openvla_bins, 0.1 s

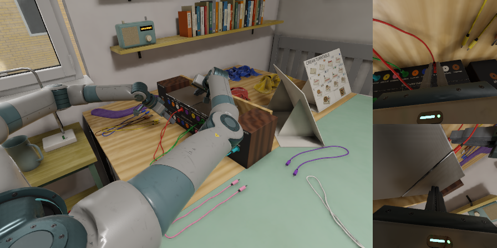R 55 -164 1045, -27 8 96, -87 -44 -21, 0. L -79 -18 1080, 51 49 71, -59 -40 70, 10. Base. Camera 595, -7 -85 -53

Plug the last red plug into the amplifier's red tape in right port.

128 128 128 128 128 128 14 128 128 128 128 128 128 0 128 128 128
